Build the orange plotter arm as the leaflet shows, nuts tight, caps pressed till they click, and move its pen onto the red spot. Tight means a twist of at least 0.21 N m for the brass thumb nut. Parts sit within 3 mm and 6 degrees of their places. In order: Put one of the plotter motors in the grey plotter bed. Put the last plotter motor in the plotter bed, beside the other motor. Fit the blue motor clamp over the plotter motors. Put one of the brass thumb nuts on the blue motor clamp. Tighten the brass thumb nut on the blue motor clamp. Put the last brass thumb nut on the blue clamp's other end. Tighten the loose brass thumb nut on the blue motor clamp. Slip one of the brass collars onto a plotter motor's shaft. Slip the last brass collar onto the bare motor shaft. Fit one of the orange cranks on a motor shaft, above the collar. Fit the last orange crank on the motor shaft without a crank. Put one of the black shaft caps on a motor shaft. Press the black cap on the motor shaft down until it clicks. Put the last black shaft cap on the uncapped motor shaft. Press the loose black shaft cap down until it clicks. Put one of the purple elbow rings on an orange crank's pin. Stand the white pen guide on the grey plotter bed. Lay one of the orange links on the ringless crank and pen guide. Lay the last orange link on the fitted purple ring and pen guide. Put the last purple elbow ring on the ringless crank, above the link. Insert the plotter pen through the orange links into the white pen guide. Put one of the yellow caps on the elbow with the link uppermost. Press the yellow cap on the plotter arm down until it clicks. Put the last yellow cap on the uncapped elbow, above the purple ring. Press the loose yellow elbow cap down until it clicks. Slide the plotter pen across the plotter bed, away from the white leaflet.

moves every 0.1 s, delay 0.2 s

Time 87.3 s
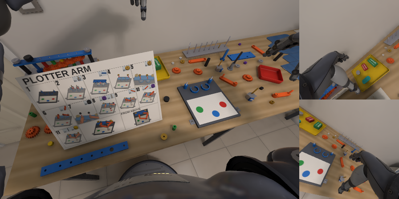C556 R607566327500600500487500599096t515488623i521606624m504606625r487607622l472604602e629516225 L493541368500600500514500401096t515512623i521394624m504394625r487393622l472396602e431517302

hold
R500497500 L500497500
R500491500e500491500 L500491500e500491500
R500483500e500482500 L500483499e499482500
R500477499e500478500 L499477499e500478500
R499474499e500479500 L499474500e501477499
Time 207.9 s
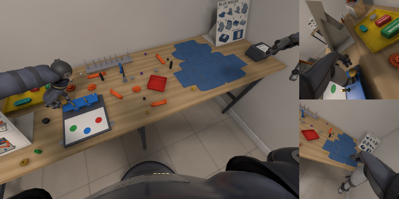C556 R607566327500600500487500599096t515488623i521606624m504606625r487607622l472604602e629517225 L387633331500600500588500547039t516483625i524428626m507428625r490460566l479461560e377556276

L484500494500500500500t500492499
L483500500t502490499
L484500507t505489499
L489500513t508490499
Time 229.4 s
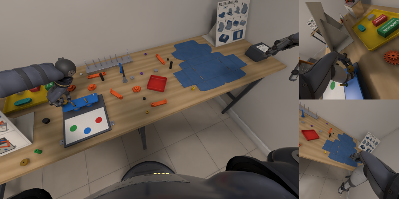C556 R607566327500600500487500599096t515488623i521606624m504606625r487607622l472604602e629517226 L390633335500600500589500546024t515467625i524429625m506429626r490460566l478461560e380556280

Lt505460478i497521494m499522491
Lr500500497l501500497
Li498520494r500500497l501499497
hold
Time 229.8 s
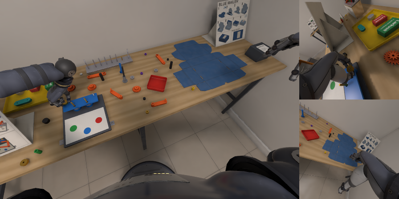C556 R607566327500600500487500599096t515488623i521606624m504606625r487607622l472604602e629517226 L390633335500600500589500546019t516465624i524431625m505431625r490460564l479461557e380556280

Lr500500497l500500498
Ll500500498
L500500500500503500500r500499497l500500498
L500500499500517500500
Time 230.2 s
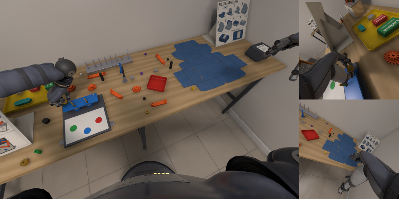C556 R607566327500600500487500599096t515488623i521606624m504606625r487607622l472604602e629517226 L390633335500600500589500547018t516464624i525431625m505432625r490460560l479460554e380556280

L499499499500533500500r500499498l500499498
L499499499500540500500
L499500499501538500500
L499500500501523500500r499499499l500499499
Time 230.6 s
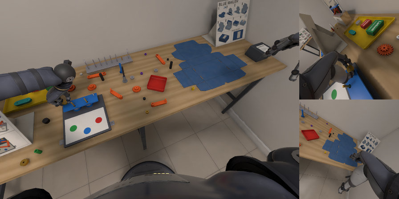C556 R607566327500600500487500599096t515488623i521606624m504606625r487607622l472604602e629517226 L390633334500600499598500522018t515464623i525431625m505432625r490459558l479460552e377555276

R500500500
L499499502500501500500
Lr500498499
hold
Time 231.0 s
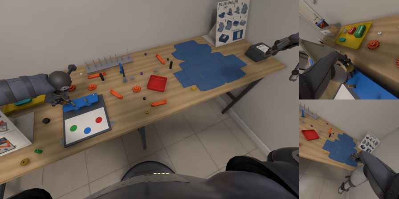C556 R607566327500600500487500599096t515488623i521606624m504606625r487607622l472604602e629517226 L390633334500600500599500486018t515464624i525432625m505432625r490458556l478459551e373553270

L499500501500502500500
L499500501500517500500
L499499501501530500500
L499499501501522499500
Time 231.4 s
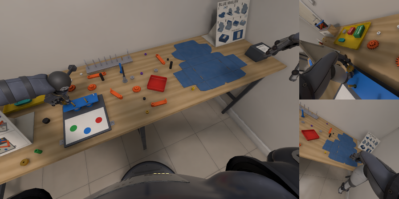C556 R607566327500600500487500599096t515488623i521606624m504606625r487607622l472604602e629517226 L390633334500600499598500480018t515464623i525432625m505432625r490457556l478458550e372553270

hold
L500500502500501500500
hold
L499499502500503500500
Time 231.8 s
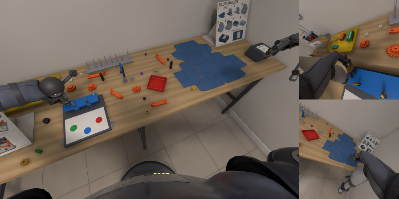C556 R607566327500600500487500599096t515488623i521606624m504606625r487607622l472604602e629517226 L390633334500600500590500456018t514465624i525432625m505432625r490457556l478458550e369552263

L499499502500517500500e493495486
L499499502501529500500
L499499502501522499500
hold
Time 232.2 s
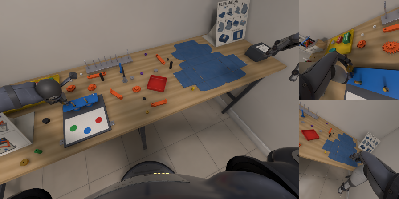C556 R607566327500600500487500599096t515488623i521606624m504606625r487607622l472604602e629517226 L390633333499600499580500441018t514465624i525432625m505432625r490457556l478458550e368551261

Li496520493
hold
L500499503501503500500
L499499502500518500500
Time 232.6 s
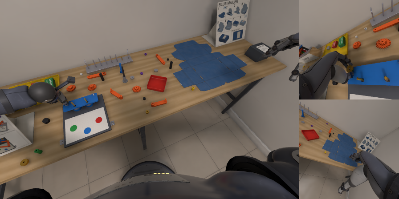C556 R607566327500600500487500599096t515488623i521606624m504606625r487607622l472604602e629517226 L390633333500600499572500430018t514465624i524432625m505432625r490457556l478458550e366551255

L499499502500530500500
L499499503501522500500
L500499503
hold
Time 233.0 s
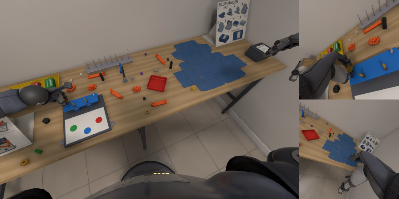C556 R607566327500600500487500599096t515488623i521606624m504606625r487607622l472604602e629517226 L389633333499600499549500413018t514465624i523432625m505432625r490457556l478458550e364551250

hold
L500499503500511499500
L500499503500520499500e497496491
L500499503501514500500
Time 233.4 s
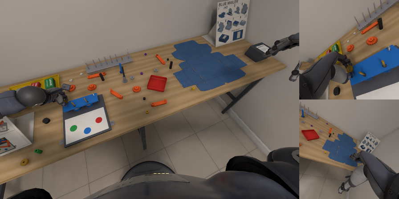C556 R607566327500600500487500599096t515488623i521606624m504606625r487607622l472604602e629517226 L389633333499600500547500412018t514465624i523432625m505432625r490457556l478458550e363551248

hold
Lm501518492
hold
L501499504500502499500
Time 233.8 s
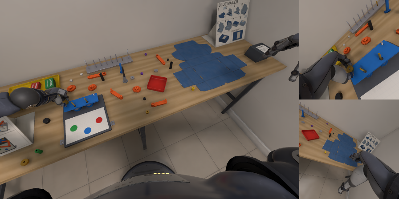C556 R607567327500600500487500599096t515488623i521606624m504606625r487607622l472604602e629517226 L389634333499600500529500404018t515465624i523432625m505432625r490457556l478458550e363550245

L501499504500511499500
L501499503500518499500
L501499503500513500500
L502499503501505500500
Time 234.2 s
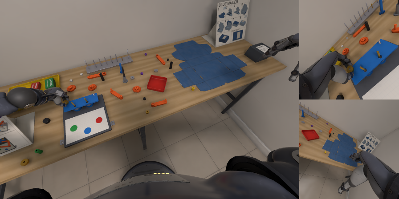C556 R607567327500600500487500599096t515488623i521606624m504606625r487607622l472604602e629517226 L389634333500600499518500402018t515466624i523432625m506432625r490457556l478458550e363550244

hold
hold
L502500503500511499500
L502499503500520499500
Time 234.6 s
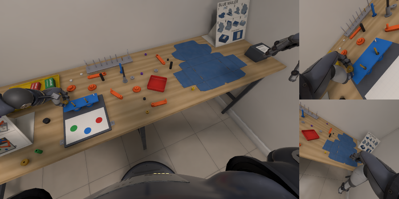C556 R607567327500600500487500599096t515488623i521606624m504606625r487607622l472604602e629517226 L389634333499600500510500401018t515466624i523432625m506432625r490457556l478458550e362550243

L502499504500514499500
hold
hold
hold
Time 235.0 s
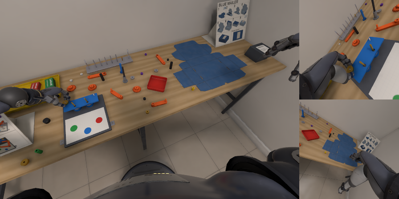C556 R607567327500600500487500599096t515488623i521606624m504606625r487607622l472604602e629517226 L389634333500600500491500400018t516466624i523432625m506433624r490457556l478458550e362549243

L502499503500509500500e500503500
L502499503500517500500
L503499503501512499500m499517493
hold
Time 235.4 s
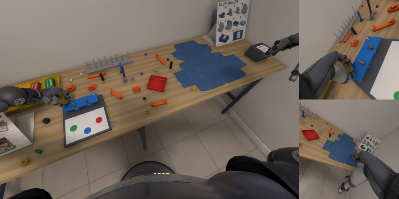C556 R607566327500600500487500599096t515488623i521606624m504606625r487607622l472604602e629517226 L388633333499600499482499402018t517466624i523432625m506433624r490457556l478458550e362549242

hold
hold
Lt500468485i499515495m501512495
L503499503t500489497i500505499m501504499
Lt500501500i500499500m500499500
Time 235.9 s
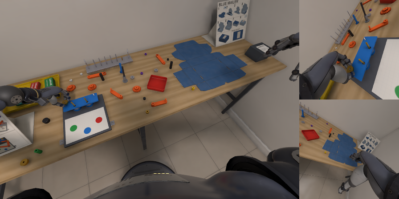C556 R607566327500600500487500599096t515488623i521606624m504606625r487607622l472604602e629517226 L388633333500600500476500403018t518466624i523432625m504434624r490457556l478458550e362549242

Lt500502500i499498500m500498500
Lt500502499i500496500m500496500
Lt501502499i500495500m500496500
R499500501 L500500501500500500500t500508499i501495500m501495500r500502504l500501503
L499500500t498509500i501499501m501498501
